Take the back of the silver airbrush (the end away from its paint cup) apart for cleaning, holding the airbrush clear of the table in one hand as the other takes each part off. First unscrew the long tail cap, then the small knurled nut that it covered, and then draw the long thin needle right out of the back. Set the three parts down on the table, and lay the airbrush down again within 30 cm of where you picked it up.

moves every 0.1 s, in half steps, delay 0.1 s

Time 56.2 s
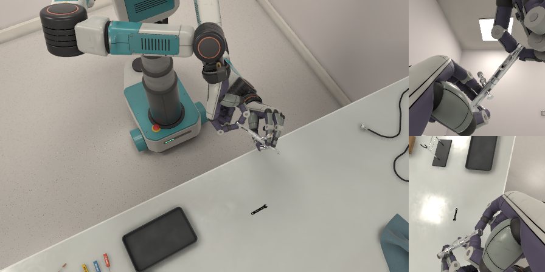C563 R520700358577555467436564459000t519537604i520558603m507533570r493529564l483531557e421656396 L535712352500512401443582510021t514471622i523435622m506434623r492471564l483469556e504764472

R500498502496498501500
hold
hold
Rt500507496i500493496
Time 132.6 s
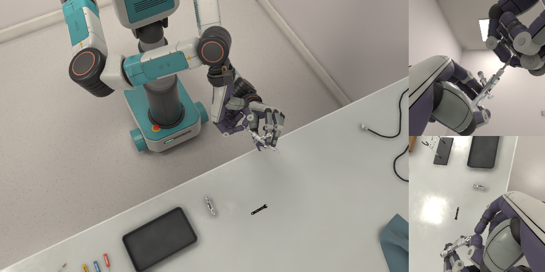C563 R523702357576555466435567464000t517539603i522553601m506534583r492530575l483531567e429688391 L535712352500512401444582510021t515471622i524435622m506434623r492471564l483469556e504763472

Rt502510495m500499496r500499496l501499496 Lt504477491i499510498m499512496
Rt502507496i501494496m500499496r500499496l501499496
Rm500499496r500499496l501500496
R500500502m500499496r500499496
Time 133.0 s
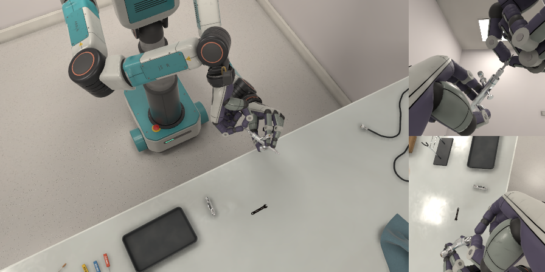C563 R522702357576555466435567464000t517539604i520553602m507533578r492529571l484530561e429688390 L535712351500512401444582510021t515471622i524435623m506434623r492471564l483469556e504763472

R502500502i501495497m500499496r500499496
Rt502505497i501496498m500500496r500499496l500501498
hold
Rm500500497
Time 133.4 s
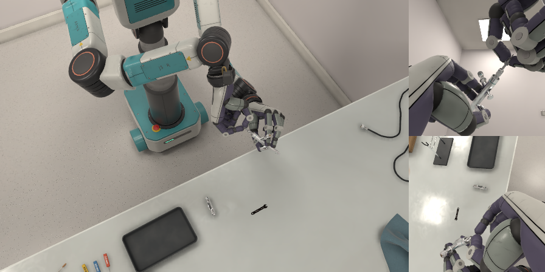C563 R522702357576555466435567464000t518539604i520553602m507532573r492528567l484531558e429688390 L535712351500512401444582510021t515471622i524435623m506434623r492471564l483469556e504763472

Rt501505497m500501497r499501498
hold
Rr500501498
hold
R500500502494494503500t501506496r500501498
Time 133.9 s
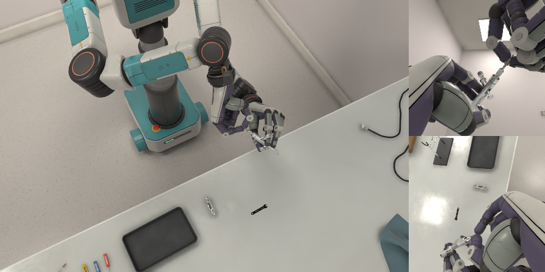C563 R522702357576555466435567464000t518539603i520554603m507533570r492528565l483531557e429688390 L535712351500512401444582510021t515471622i524435623m506434623r492471564l483469556e504763472

R500500502485488508500t501507496i501494497
R498498500476484511500t501508495i501493496
R498498502470480512500t501505497i500496497
R500500500464474516500i499496498
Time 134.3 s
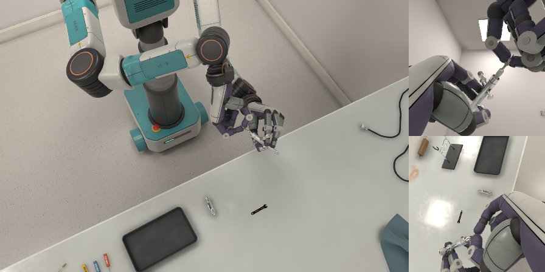C563 R522702357576556466435560452000t517539603i521553603m507533570r492529565l483531557e427688390 L534712352500512401444582510021t515471622i524435623m506434623r492471564l483469556e504763472

R502500498460470517500
R500500500455468521500t502507496i501495497
R498500500451464522500t501508496i501494496
R498500500447462523500t501509495i501493495
